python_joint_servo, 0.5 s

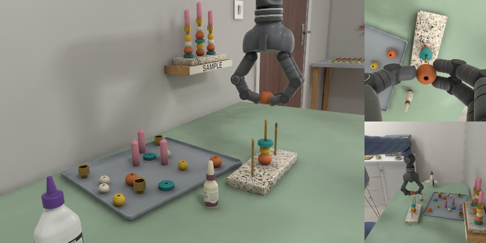R joints 131 57 -126 128 -76 16 -19, 586 -349 176, 0 0 -100, -100 7 0, 23, tips 0 -25 159, 15 21 160, -15 21 160. Torso joints 473. Base. Camera 461 391 343, 40 -87 -27, -91 -41 -4
arm.servo_j([2.289, 0.993, -2.205, 2.242, -1.333, 0.282, -0.336])
arm.gripper.move(0.023)
arm.move_thumb(0.000, -0.025, 0.159)
arm.move_index(0.015, 0.021, 0.160)
arm.move_middle(-0.015, 0.021, 0.160)
torso.move(0.473)
base.move(0.000, 0.000, 0.000)

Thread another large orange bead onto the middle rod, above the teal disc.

arm.servo_j([2.259, 0.989, -2.217, 2.244, -1.318, 0.249, -0.331])
arm.gripper.move(0.020)
arm.move_thumb(0.000, -0.023, 0.158)
arm.move_index(0.015, 0.020, 0.159)
arm.move_middle(-0.015, 0.020, 0.159)
